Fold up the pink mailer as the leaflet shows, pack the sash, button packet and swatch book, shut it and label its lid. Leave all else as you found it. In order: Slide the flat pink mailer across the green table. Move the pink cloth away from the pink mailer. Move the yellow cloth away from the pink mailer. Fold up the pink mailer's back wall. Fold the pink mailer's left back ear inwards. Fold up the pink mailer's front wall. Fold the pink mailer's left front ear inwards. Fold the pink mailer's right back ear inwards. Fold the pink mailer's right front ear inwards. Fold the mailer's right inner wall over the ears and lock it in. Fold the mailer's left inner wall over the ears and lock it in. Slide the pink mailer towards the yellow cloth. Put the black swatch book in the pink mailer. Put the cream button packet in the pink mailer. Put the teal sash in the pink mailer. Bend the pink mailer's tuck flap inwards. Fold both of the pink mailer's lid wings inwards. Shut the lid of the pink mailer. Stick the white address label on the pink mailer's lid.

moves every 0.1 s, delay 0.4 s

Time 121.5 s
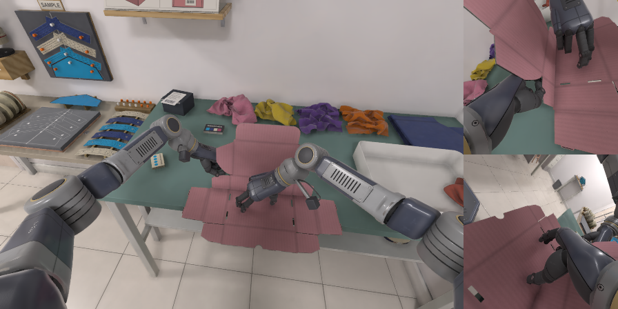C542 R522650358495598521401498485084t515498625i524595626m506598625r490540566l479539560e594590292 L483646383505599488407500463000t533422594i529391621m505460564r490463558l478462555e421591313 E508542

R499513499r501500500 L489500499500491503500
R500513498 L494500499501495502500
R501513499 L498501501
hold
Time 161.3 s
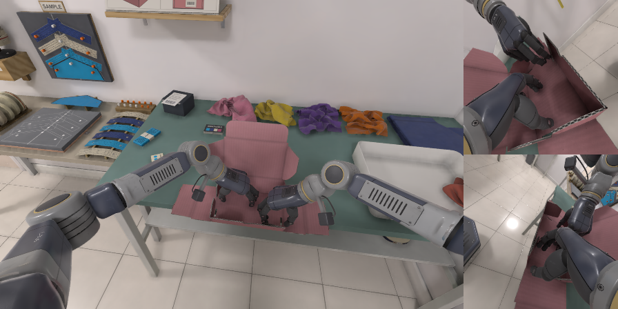C542 R532649343498600498403498524044t515517625i524576625m506577625r490540566l479539560e608584283 L504652364503599515401501512074t515498625i524408625m506409626r491459566l478461560e421598311 E508542

R512497505504499507500i501502501 Li500507501
R525493510510499515500
R534493507515499515500e515530458 Lt502490501
R536497499519499511500i500499500e513527454
R533502491520499505500i499499500 Li500508500
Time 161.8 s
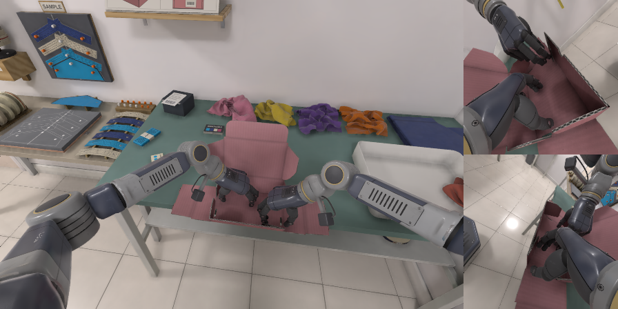C542 R532649343497600498403498524044t515517625i524576625m506577625r490540566l479539560e608584283 L504652364504599515401502512074t515498624i524408625m506409626r491459566l478461560e420598311 E508542

R528505485519499500500 Lt502489501
R514506475517500495500
R499505466515502491500i500499500e507506452 Lt502488501
R489504464514502490500e506500456
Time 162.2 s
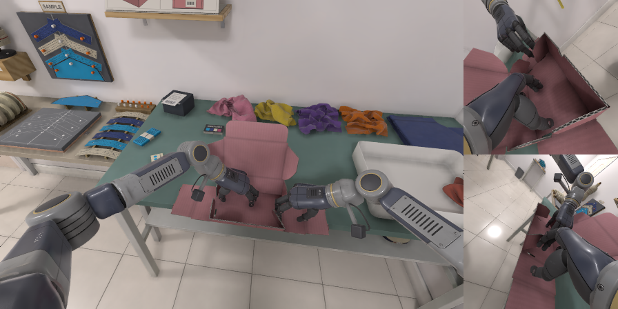C542 R544646346477595519405474519045t515517625i525578626m506577625r490540566l479539560e614596266 L503652364504599515401502512074t515498624i524408626m506409626r491459566l478461560e420598311 E508542

R484504467512502492500e502500463 Lt502487501
R475503481508501496500
R468502496 Li500508501
R477499508 Lt503487500i501508501
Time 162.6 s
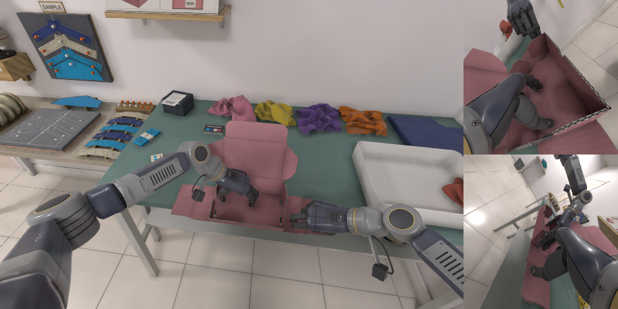C542 R551648336483588545404475512044t515517625i524577626m506577625r490540566l479539560e616604244 L504652364503599515401502512074t515499624i524409625m506409626r491459566l478461560e420598311 E508542

R493495515
R501493518 Li501509501
R502492517 Lt503487500
R501495512
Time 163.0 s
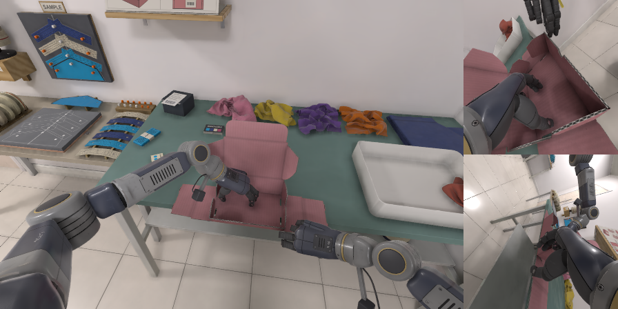C542 R541649328491582556402481511044t515517625i524576626m506577625r490540566l479539560e616605237 L504652364503599515401501512074t514498625i523409625m506409626r491459566l478461560e420598311 E508542

R500498505m500499500 Lt502489500i500509501
hold
R501500501m499501500 Lt502492501
R504502495
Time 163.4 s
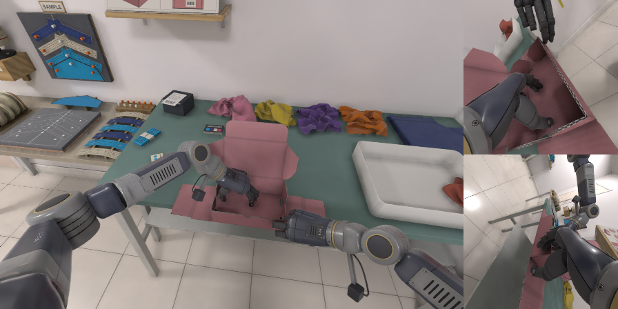C542 R540646334490583555402481511044t515517625i524576626m507577625r490540566l479539560e616604244 L504652364503599515401501512072t515496624i524409625m506409626r491459566l478461560e420598311 E508542

R508504488e503497483 Lt502495501i500508501
R520504486 Lt502498501
R533503490500501499500 Lt502500501i500507501
R538508491505508500500 Lt502501501
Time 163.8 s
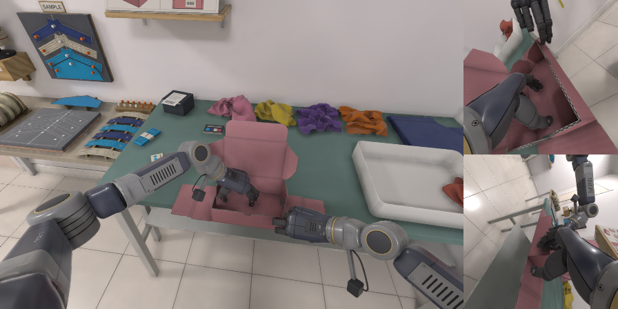C542 R540645335490583555402481511043t515517625i524576626m507576625r490540566l479539560e616604245 L504652364503599515401502511067t516492624i524410625m506409626r491459566l478461560e420598311 E508542

R538514490510516501500e483515443 Lt502502500i500506500
R535517490512520501500e479512443 Lt502503500i500505500
R533516491512520500500e479506453 Lt502504500i501504500
R521511494508513499500e487502472 Lt502505500
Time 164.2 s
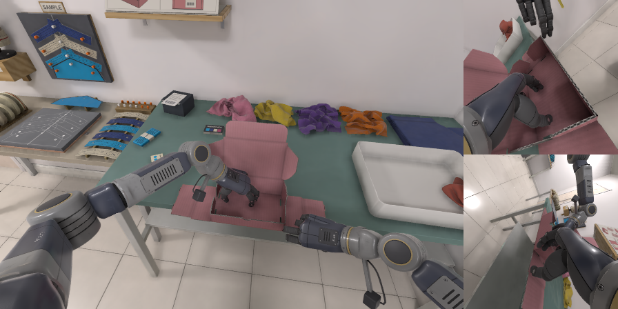C542 R549647330491582556402482512044t515517625i524576626m506577625r490540566l479539560e617603235 L504652364503599515401501512065t515490625i524411626m506409626r491459566l478461560e421598311 E508542

R507505498503505499500 Lt502506499i501503500
R500501501500501500500 Lt502507499i501502500
Lt502508499
R500502501 Lt502508500i501501501
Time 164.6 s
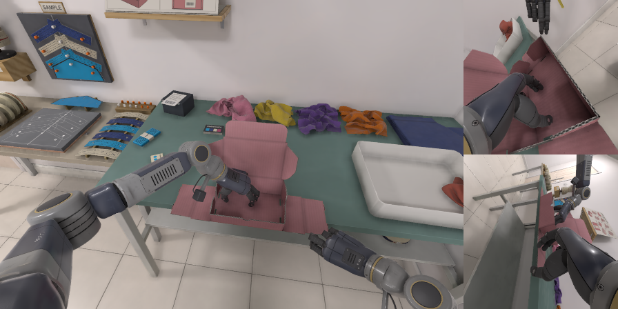C542 R565653326507571570409476534044t515517625i524576626m506577625r490540566l479539560e608609212 L504652364503599516401501512066t515492625i523412626m506409626r491459566l478461560e420598311 E508542

R501518501e496506502 Lt502509500
R503536502e488515503 Lt502510500i501500501
R503534508e485520507 L495515500t502510500
R502522515e490517513 Lt502510500i501499500
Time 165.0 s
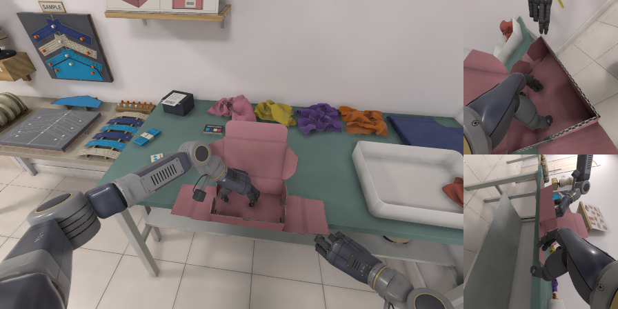C542 R568654326511570571411475538044t515517625i524576626m506577625r490540566l479539560e607609209 L504652364504599515401502512066t515492624i523412625m506409626r491459566l478461560e420598311 E508542

R502511521e498510520
R502502523e505504522 Lt502508499i501498500
R502486516499499501500e511495515
R502471506500497502500e515487506 Li502498500
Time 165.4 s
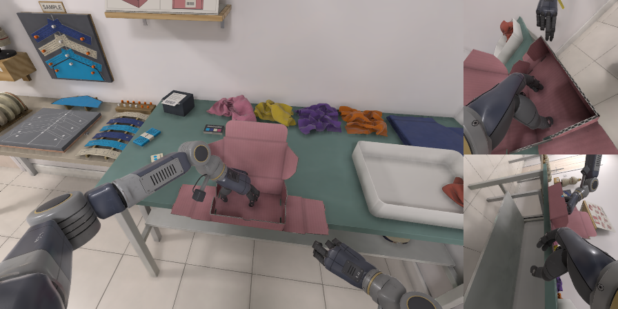C542 R569665327510569571411475538044t515517625i524576626m506577625r490540566l479539560e602614211 L504652364504599515401502512070t515495624i523412626m506409626r491459566l478461560e420598311 E508542

R503464503500491506500e512489505 Lt501503499i502498500
R502462504500485511500e509494512
R496459507498481514500r499500499e513492523 Lt501502500i503498500
R489458509495481514500e518486533 Li503498500
